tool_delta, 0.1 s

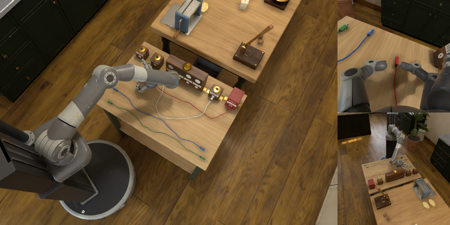R -186 1426 782, -75 59 31, 28 -15 95, 32, tips 0 -29 158, 30 125 156, 0 27 160, -30 124 158. Camera 1466, 0 93 36, 100 0 0

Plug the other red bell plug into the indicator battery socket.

R495510521503500499494t500502500m500496500r500500499
